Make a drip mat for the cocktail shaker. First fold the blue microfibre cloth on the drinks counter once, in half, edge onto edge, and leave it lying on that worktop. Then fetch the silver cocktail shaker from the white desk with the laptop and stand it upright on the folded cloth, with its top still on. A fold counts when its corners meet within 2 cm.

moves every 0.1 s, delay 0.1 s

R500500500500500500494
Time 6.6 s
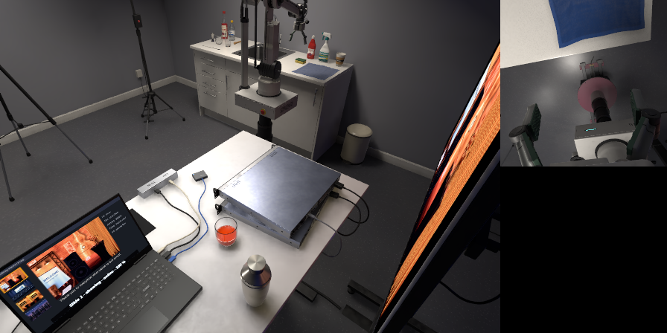C538 R600660872500600500576500435126e537567766

R505504499
R514511498500500500486
R527520496
R538528495500499500483
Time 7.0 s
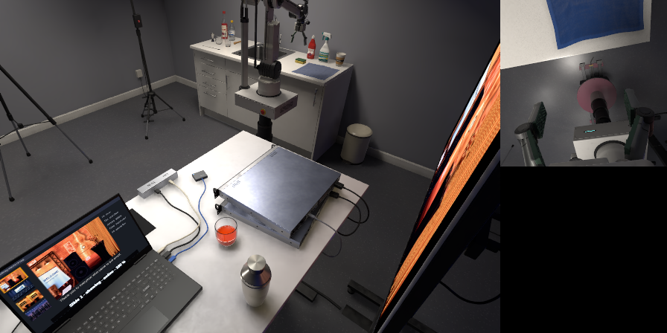C538 R602662872500600500576500435114e538567767

R545533493
R548535493500499500482
R550536493
R550537493500500499482
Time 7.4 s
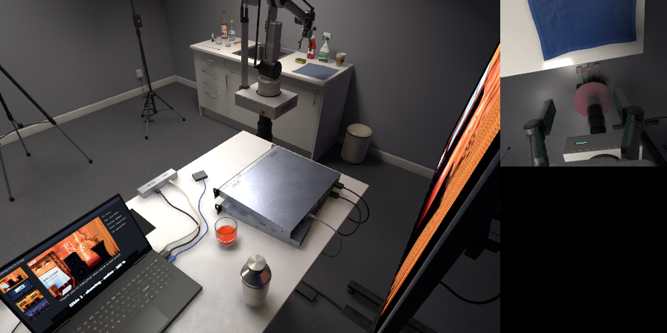C538 R616673870499600500577501436091e544567775

R551537493
R550537493500499499483
R550537492
R550537492499499500483
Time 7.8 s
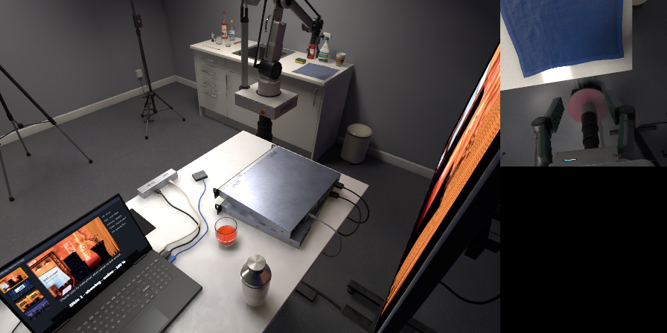C538 R636687867500600501577501437062e555569786

R550537492
R550537493500500499481
R549538493500499499500
R546541493
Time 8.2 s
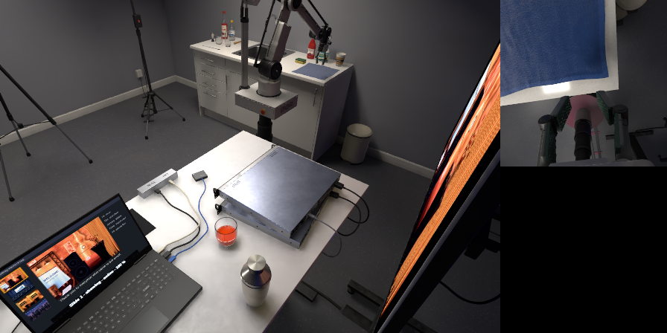C538 R654700864500600500578500437038e570575795

R538546494
R528550496
R516547498
R507539499
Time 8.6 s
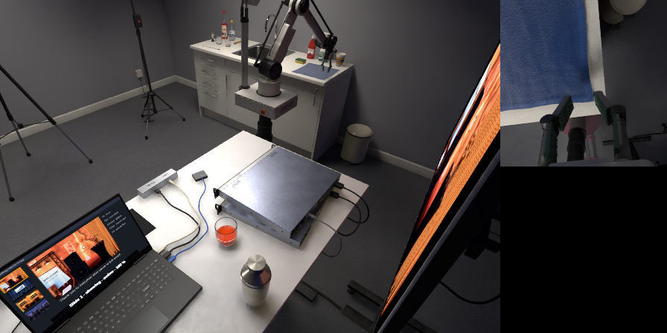C538 R666717862500600500578500438037e584583802

R502526500
hold
R500504500
hold
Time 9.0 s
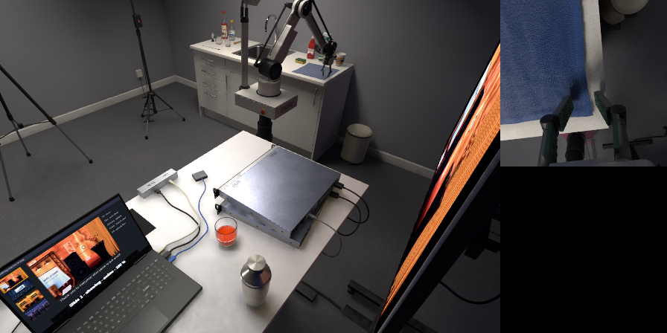C538 R667725862500600500578500438037e590587806

hold
R500501500
R500502500
R500504500
R499506500
R499506500
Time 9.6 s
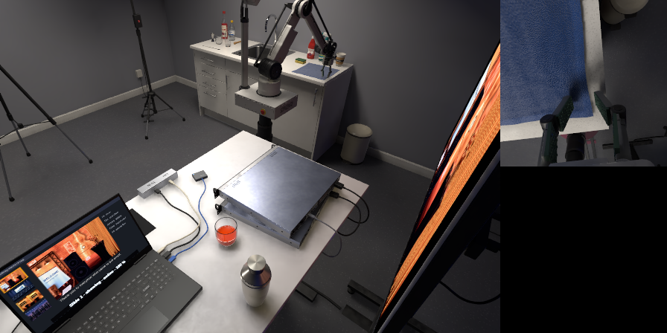C538 R667726862500600500578500438037e591588806

R499506500
R499506500
R500507500
R500507500
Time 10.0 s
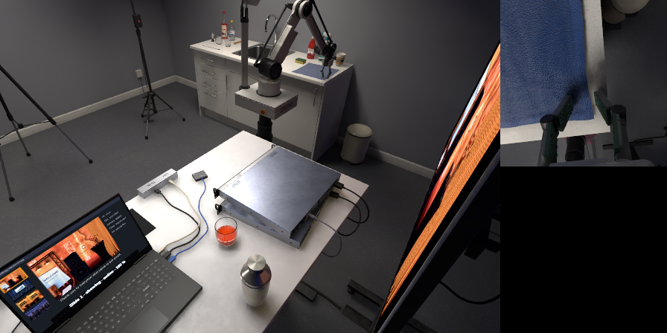C538 R667728862500600500578500438037e592588807

R500507500
R500506500
R500500500
hold
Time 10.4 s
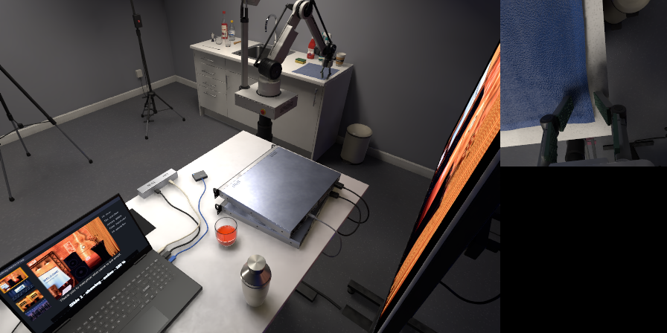C538 R667730862500600500578500438037e593589808

hold
hold
hold
hold
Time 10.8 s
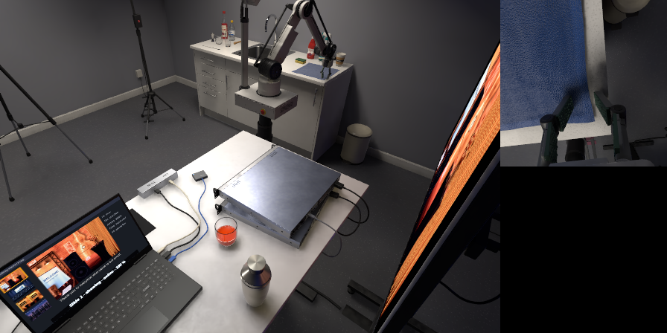C538 R667730862500600500578500438037e592589807

R500502500
R500503500500501500490
R499503501
R498503502500500500481
R497502503
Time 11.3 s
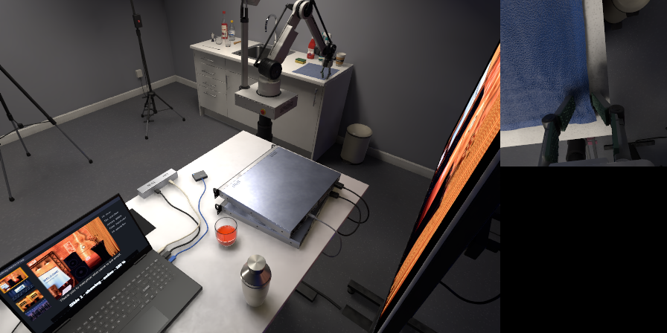C538 R667730862500600500578500437024e593589808

R496502503499500500491
R496502504
R496502504500500500494
R496502504
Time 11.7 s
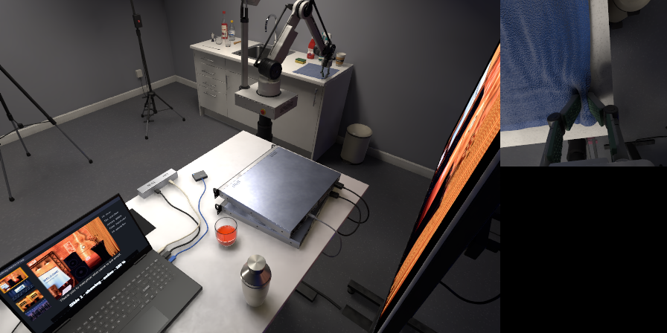C538 R666730863500600500578500437009e592589808

R496502504
hold
hold
hold
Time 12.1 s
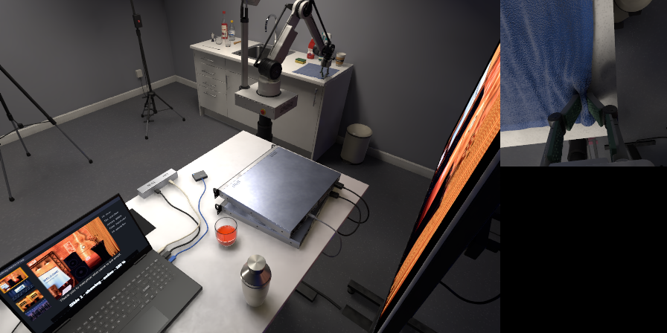C538 R664730864500600500578500437006e592589808

R498492502
R496481503499500499500
R493470505
R490464507
R489462509
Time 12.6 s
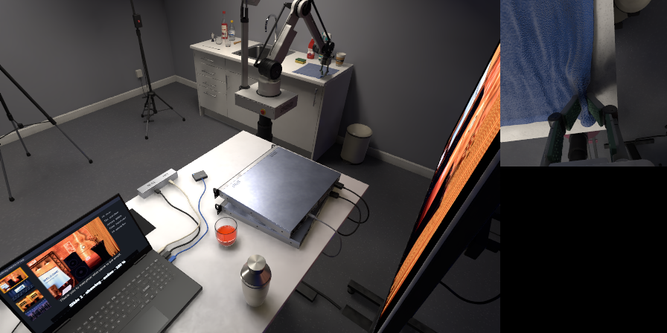C538 R663725865500600500578499437006e588586807

R486463511
R484465513
R482466514
R480468516
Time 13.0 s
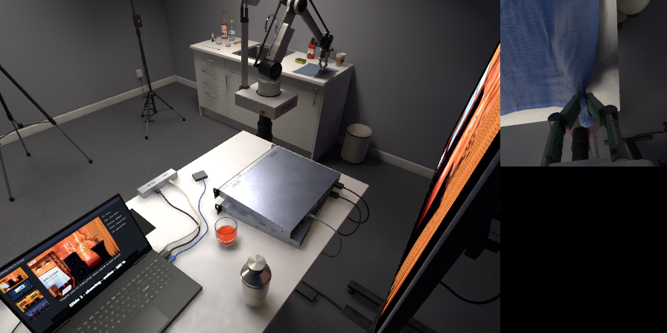C538 R659712869501600499578499437006e580581803

R478470517
R476473519
R474477521
R472481522
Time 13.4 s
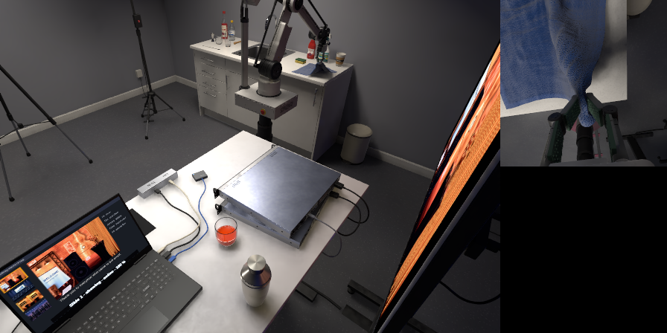C538 R651701875501600499578499437006e573577801

R471485523
R473490521
R477494517
R485497511
